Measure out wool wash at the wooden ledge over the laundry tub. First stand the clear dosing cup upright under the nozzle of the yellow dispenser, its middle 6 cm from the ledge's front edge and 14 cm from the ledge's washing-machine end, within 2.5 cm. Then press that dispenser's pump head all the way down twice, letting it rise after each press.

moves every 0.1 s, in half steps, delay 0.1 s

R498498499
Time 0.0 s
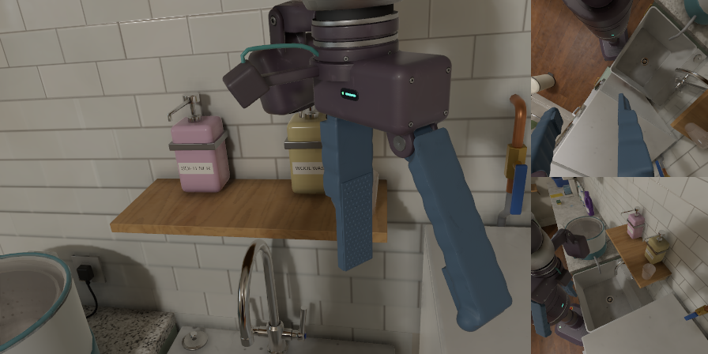C523 R516562340501600500447500585116e469472308

R498498506501498498500
R497498518501496496497
R496500539505494493500
R497502563508490490494
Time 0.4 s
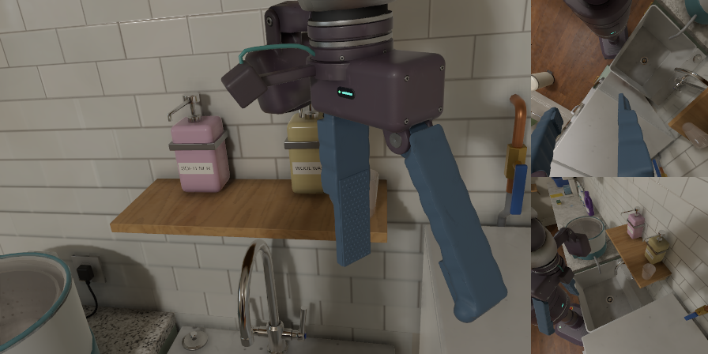C523 R516563344502600501446500584113e469472309

R497502585511486487500
R497502597512484485497
R497502602513482483500
R498502606515482482500
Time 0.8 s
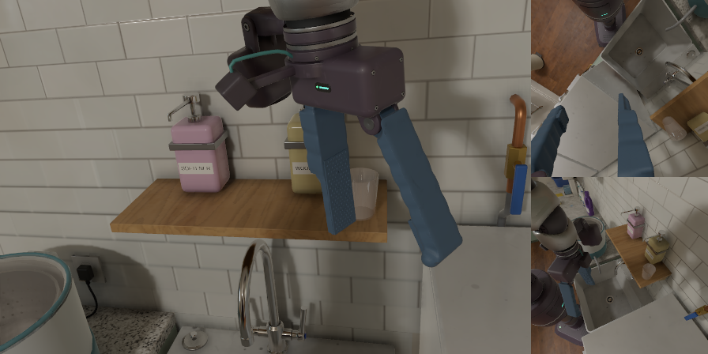C523 R516564363511599508437501578107e466473316

R496502606515482482500
R496500606517482483495
R496502606517482483500
R498502606518482481497
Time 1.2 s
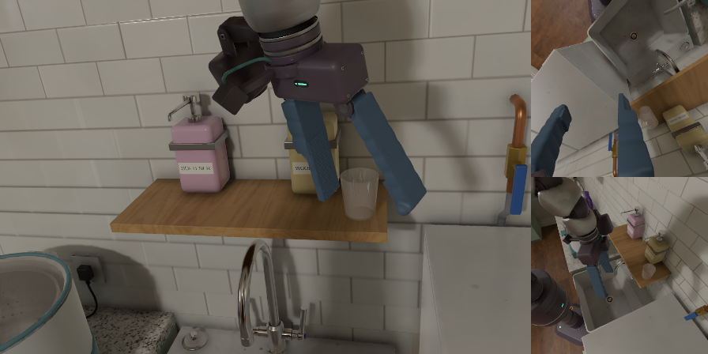C523 R515565386521596519428502569102e463476326

R498502606516482480500
R498500604515482482497
R501506603517482485500
R504516602517484485500
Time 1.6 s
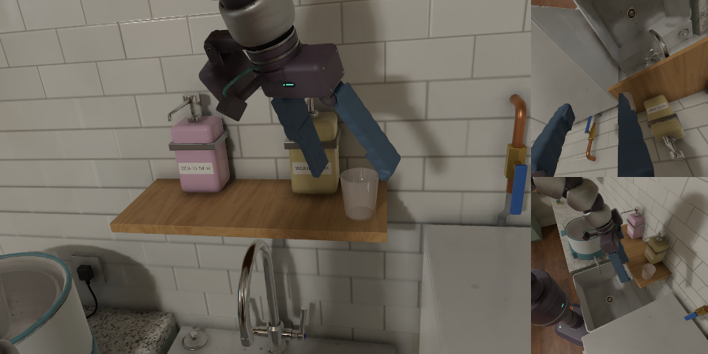C523 R515566409529591529420506559096e460479337

R510526592514486486500
R512536575512490490500
R515538551511494494500
R512526524
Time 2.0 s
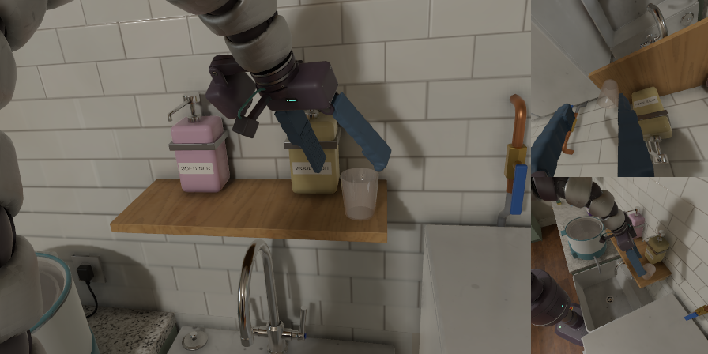C523 R517574428533587537416509553096e462486349

R508510507505498498500
hold
R499498497
hold
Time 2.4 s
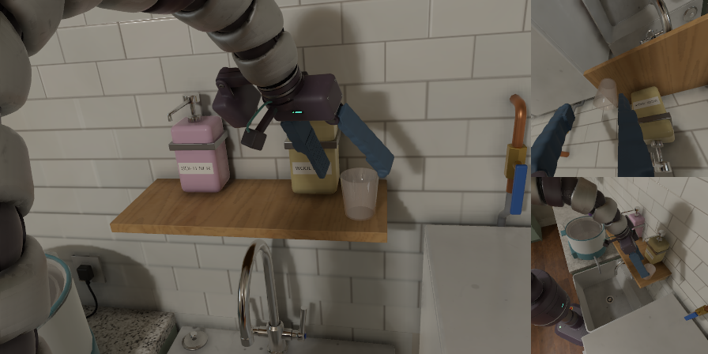C523 R519577430533586540415509552096e464489351

hold
hold
R500496496
R498492493
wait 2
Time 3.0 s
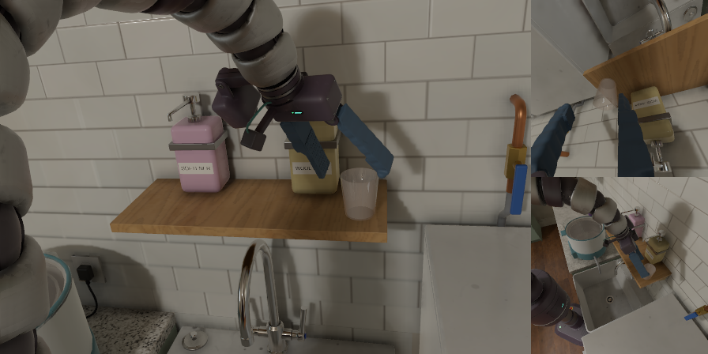C523 R519577430533585540415509552096e464488351

hold
R504506501500500500497
R512518507501500498493
R521538519
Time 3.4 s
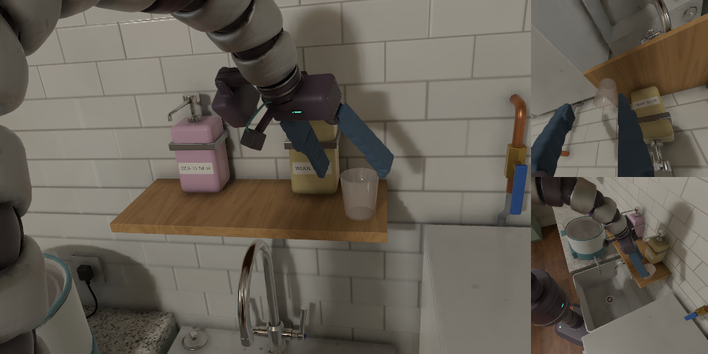C523 R519577430533585540415509552095e464489351

R527552525500500500496
R529554526
R526544521503500499497
R517534511
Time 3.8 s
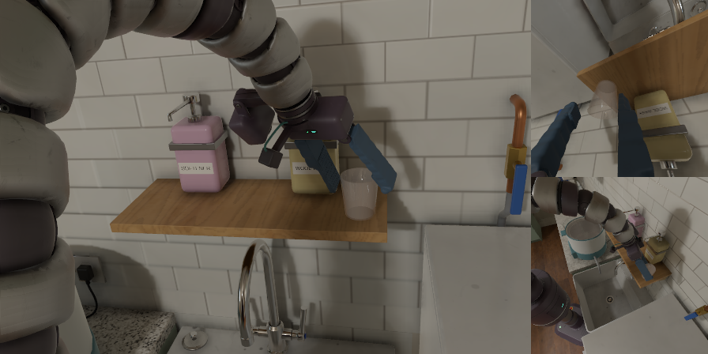C523 R524588436533586539415509552085e470495359

R513522505
R508506501
R503498499
hold
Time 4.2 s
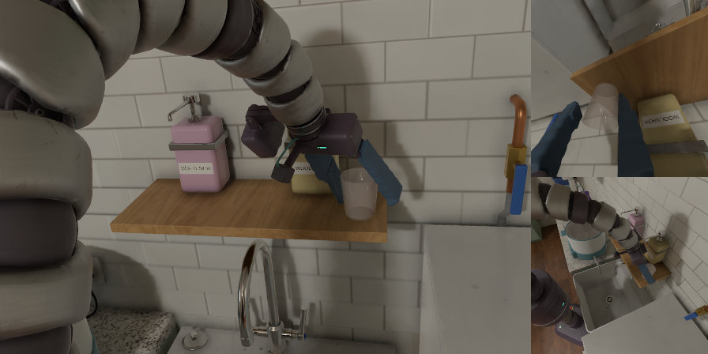C523 R528594438533586540415509552082e473499362

R497496497503500499460
R499496497500500500460
R500496496500500500460
R500496496500500500460
